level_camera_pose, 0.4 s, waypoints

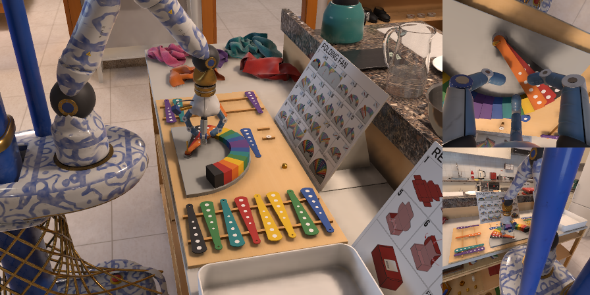R -63 722 1233, -5 100 3, 1 -3 100, 40, tips 0 -28 133, 25 14 133, -24 14 133. Base. Camera 1573, -1 52 85, 100 2 0
R484680558495600503501497600040t500500500i500500500m500500500 B500500500

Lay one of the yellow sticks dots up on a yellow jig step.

R496672540496600502486497599040t500500501
